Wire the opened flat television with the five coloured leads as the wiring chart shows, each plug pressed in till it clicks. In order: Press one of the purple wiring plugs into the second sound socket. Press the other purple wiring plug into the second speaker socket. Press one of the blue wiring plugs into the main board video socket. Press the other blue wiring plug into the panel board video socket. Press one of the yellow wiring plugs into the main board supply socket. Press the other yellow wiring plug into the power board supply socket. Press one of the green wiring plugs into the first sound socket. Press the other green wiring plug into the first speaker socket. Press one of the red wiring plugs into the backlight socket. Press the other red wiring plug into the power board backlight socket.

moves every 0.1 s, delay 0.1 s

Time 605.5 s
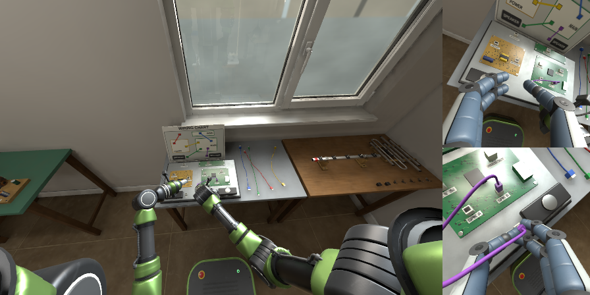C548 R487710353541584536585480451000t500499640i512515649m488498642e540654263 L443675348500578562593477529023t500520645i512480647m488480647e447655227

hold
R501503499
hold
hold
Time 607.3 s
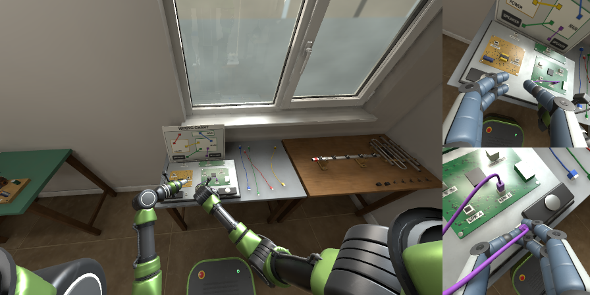C548 R487712354540584538587480454000t500502639i512517650m488498642e540654263 L443675348500578562593477529023t500520645i512480647m488480647e447656227

hold
R503510497498503501500
R503510498498511501500
R502510499498515500500
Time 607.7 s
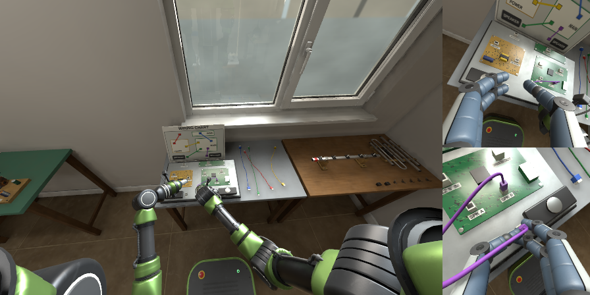C547 R487712354538584539588480457000t500502639i512517650m488498642e541655262 L443675348500578562593477529023t500520645i512480647m488480647e447656227

R502510499499516500500
hold
hold
R504510496499498501500
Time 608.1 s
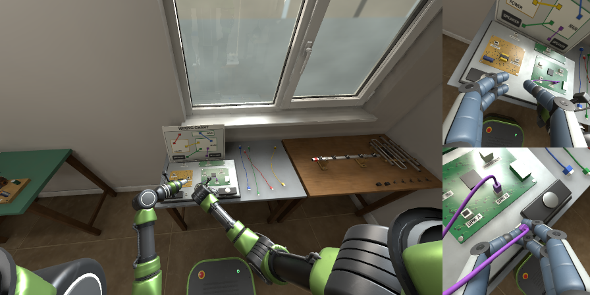C548 R487712354544584533581480445000t500502639i512517650m488498642e537654265 L443675348500578562593477529023t500520645i512480647m488480647e447656227

R504510496499492501500
R504510496499491501500
R504510496
hold
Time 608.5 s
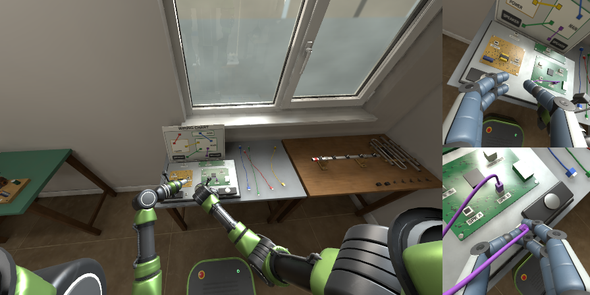C547 R487712354541584537585480450000t500502639i512517650m488498642e539654264 L443675348500578562593477529023t500520645i512480647m488480647e447656227

hold
R504510497498500500500
hold
hold
hold
